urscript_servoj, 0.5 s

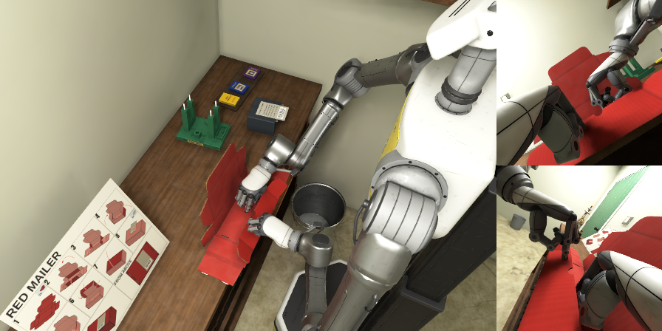R joints 34 37 -87 96 14 -7 27, 460 20 834, 9 33 -94, 25 90 34, 0, tips 22 48 87, 18 55 135, 6 47 80, -11 43 71. L joints 3 31 -76 93 -77 -70 117, 406 86 859, 68 -5 -73, -73 -3 -68, 0, tips 23 -48 87, 18 -53 135, 6 -47 80, -11 -43 71. Torso joints 901. Base. Camera 155 700 2014, 26 -56 -79, -90 -44 2
servoj([0.6003, 0.6442, -1.5135, 1.6732, 0.2429, -0.1288, 0.4796]) # right
rq_move(255) # right
set_thumb([0.022, 0.048, 0.087]) # right
set_index([0.018, 0.055, 0.135]) # right
set_middle([0.006, 0.047, 0.080]) # right
set_ring([-0.011, 0.043, 0.071]) # right
servoj([0.0444, 0.5350, -1.3249, 1.6303, -1.3504, -1.2224, 2.0432]) # left
rq_move(255) # left
set_thumb([0.023, -0.048, 0.087]) # left
set_index([0.018, -0.053, 0.135]) # left
set_middle([0.006, -0.047, 0.080]) # left
set_ring([-0.011, -0.043, 0.071]) # left
set_torso([0.901])
set_base([0.000, 0.000, 0.0000])

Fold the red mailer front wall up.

servoj([0.5966, 0.6290, -1.5231, 1.6490, 0.2452, -0.1328, 0.4754]) # right
set_thumb([0.022, 0.047, 0.087]) # right
set_index([0.017, 0.063, 0.137]) # right
servoj([0.0240, 0.5526, -1.3528, 1.6791, -1.3989, -1.2755, 2.0236]) # left
set_index([0.016, -0.069, 0.138]) # left
set_torso([0.900])
